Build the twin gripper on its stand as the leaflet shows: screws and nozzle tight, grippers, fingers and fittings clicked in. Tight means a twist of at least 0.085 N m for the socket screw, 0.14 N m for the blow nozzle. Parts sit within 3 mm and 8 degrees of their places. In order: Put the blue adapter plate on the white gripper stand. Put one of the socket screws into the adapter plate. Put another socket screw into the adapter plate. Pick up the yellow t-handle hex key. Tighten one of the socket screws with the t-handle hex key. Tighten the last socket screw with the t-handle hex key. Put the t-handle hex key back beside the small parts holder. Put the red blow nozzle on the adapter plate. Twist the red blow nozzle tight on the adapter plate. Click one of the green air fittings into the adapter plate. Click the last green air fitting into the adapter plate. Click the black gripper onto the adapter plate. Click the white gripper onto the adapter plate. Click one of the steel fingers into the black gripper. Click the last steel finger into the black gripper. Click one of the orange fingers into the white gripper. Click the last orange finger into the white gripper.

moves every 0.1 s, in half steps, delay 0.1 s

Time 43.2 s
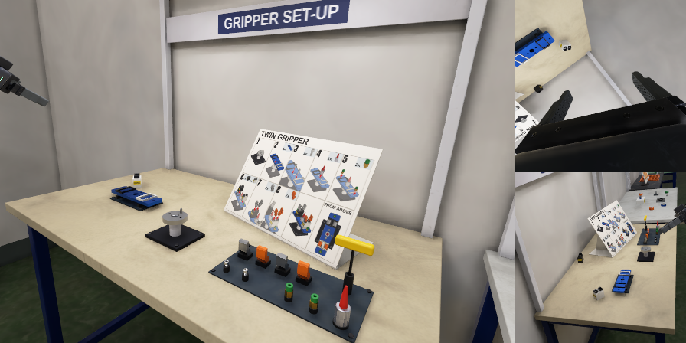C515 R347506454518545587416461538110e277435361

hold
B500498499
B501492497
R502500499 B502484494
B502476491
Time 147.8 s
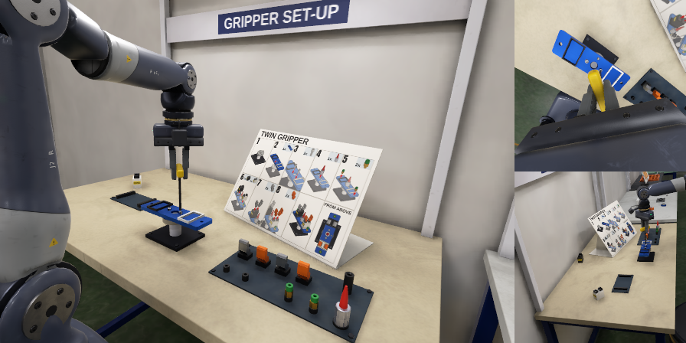C515 R457551418500600501593500537015e428477339

R502498499500390500500
R501498498500392500500
R499500498500392500500
R500500500502392499500
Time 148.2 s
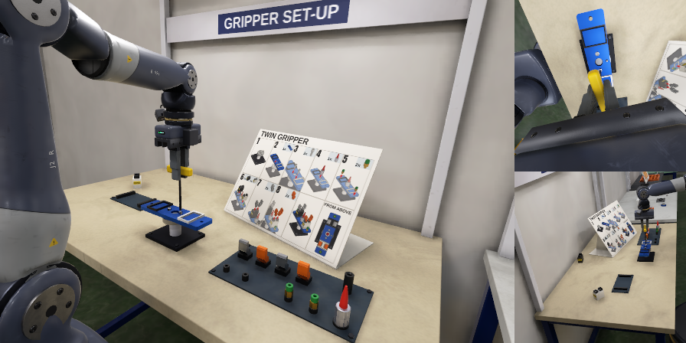C515 R457551418500600500527500596015e428477339

R500498500502392499500
R501498498500400500500
R501502498500438500500
R502506499
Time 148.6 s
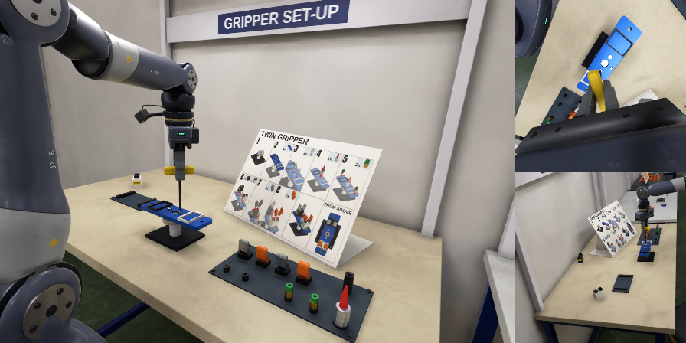C515 R457551418500600500463500593015e428477339

R500508500
R499510498500500500500
hold
hold
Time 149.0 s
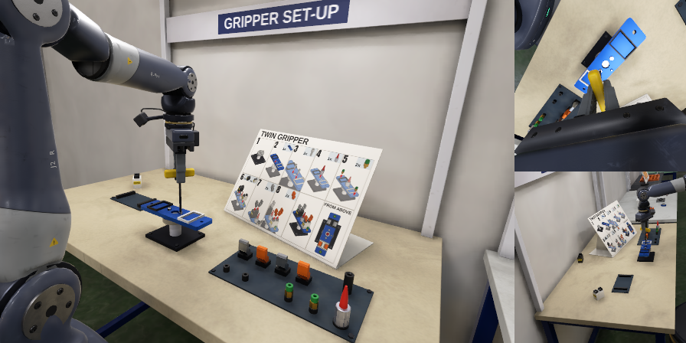C515 R457553418500600500460500592015e428477339

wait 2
R500500500501542502500
R500500500501584502500
R500500500500598500500
R500500500500600500500
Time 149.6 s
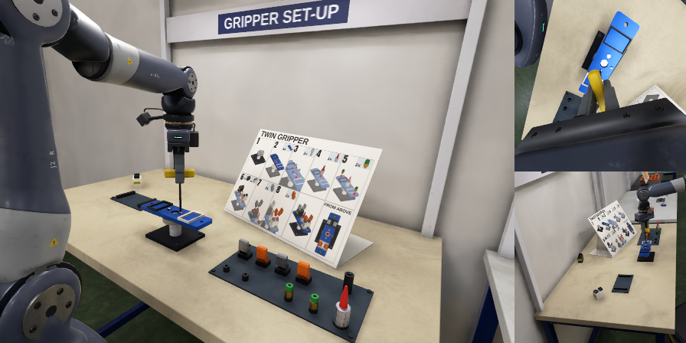C515 R457553418500600500489500599015e428477339

R500500500501598502500
R500500500501598502500
R500500500500600500500
R499500498500600500500
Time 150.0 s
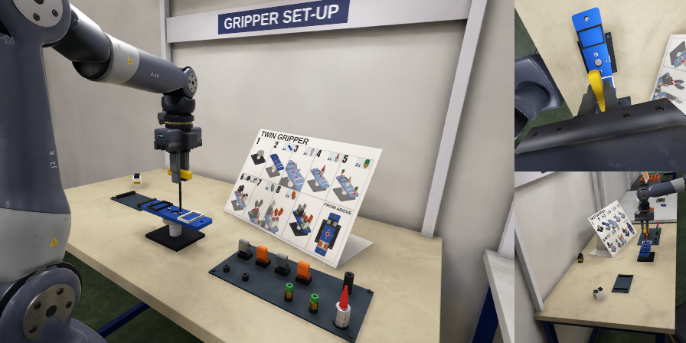C515 R457553418500600500560500580015e428477339

R499500498501602502500
R499500498501600502500
R500500500501600502500
R500500500500598500500
